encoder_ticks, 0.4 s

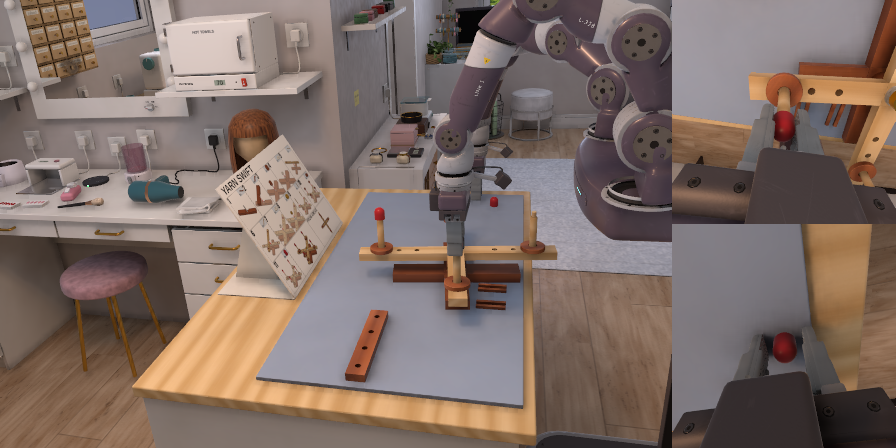R joints 42 55 23 78 -1 24 -41, 381 -482 22, -1 0 -100, 0 -100 0, 37. L joints -3 12 37 107 -1 25 2, 377 175 167, -1 1 -100, -2 -100 -1, 22. Torso joints 787. Base. Camera 269 1273 703, 28 -88 -40, -96 -27 -8
2528,2673,2312,2934,2036,2323,1578,37,2019,2184,2471,3260,2042,2332,2070,22,787,0,0,2048

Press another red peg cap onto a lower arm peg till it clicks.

2526,2674,2313,2933,2022,2322,1592,0,2018,2185,2470,3259,2041,2334,2073,34,787,0,0,2048
